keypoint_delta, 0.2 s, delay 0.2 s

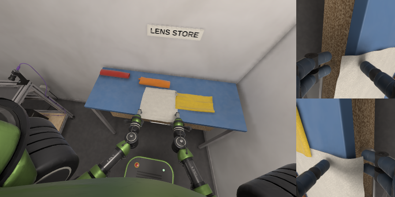R 189 830 325, 6 79 62, -15 62 -77, 48, tips 0 -33 146, 12 32 147, -12 32 147. L -53 830 346, 14 79 60, 5 -61 79, 43, tips 0 31 145, 12 -29 146, -12 -30 147. Base. Camera 1670, 0 86 52, 100 0 0

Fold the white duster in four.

R501500507501498503500504496t500500500i500500500m500500500 L500498519500504496501498503t500499500i500500500m500500500 B500500500
